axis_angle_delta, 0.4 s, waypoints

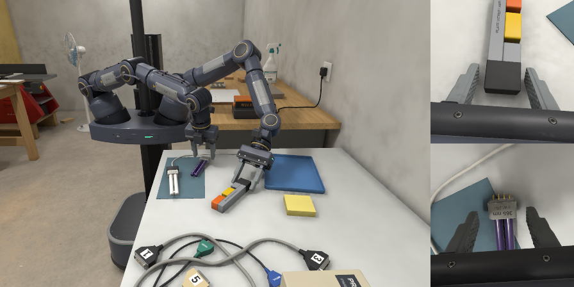R 388 323 39, -20 6 -98, 28 96 0, 58. L 552 459 19, 61 -42 -67, -57 -82 0, 56. Camera 1281 384 479, -91 -2 -40, -2 100 1

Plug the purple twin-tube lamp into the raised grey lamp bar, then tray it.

right position: -0.3 0.1 -2.1
left position: 0.0 0.0 0.0
